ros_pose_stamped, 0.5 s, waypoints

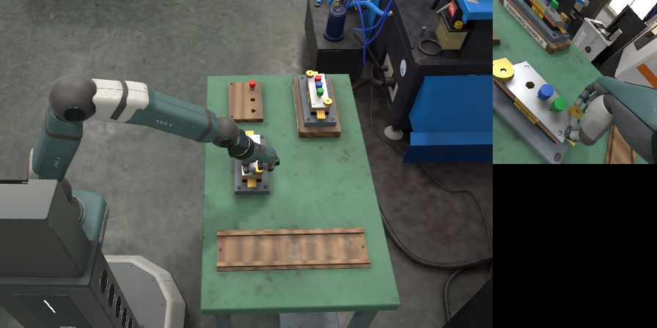R 203 -536 58, 3 8 -100, 17 -98 -7, 10, tips 14 29 107, 17 65 108, 6 44 66. Base. Camera -611 -500 1171, 60 0 -80, 1 -100 1
pose: {position: {x: 0.2035, y: -0.5356, z: 0.0580}, orientation: {x: -0.996, y: -0.085, z: -0.017, w: 0.038}}
gripper: {position: 0.0103}
thumb: {thumb_x: 0.0137, thumb_y: 0.0291, thumb_z: 0.1068}
index: {index_x: 0.0174, index_y: 0.0651, index_z: 0.1078}
middle: {middle_x: 0.0063, middle_y: 0.0437, middle_z: 0.0663}
base: {forward: 0.0000, left: 0.0000, turn_left: 0.000}

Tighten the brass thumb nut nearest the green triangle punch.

pose: {position: {x: 0.2034, y: -0.5312, z: 0.0556}, orientation: {x: -0.968, y: 0.156, z: -0.194, w: 0.006}}
gripper: {position: 0.0000}
thumb: {thumb_x: 0.0199, thumb_y: 0.0470, thumb_z: 0.0968}
index: {index_x: 0.0218, index_y: 0.0446, index_z: 0.0972}
middle: {middle_x: 0.0063, middle_y: 0.0448, middle_z: 0.0626}
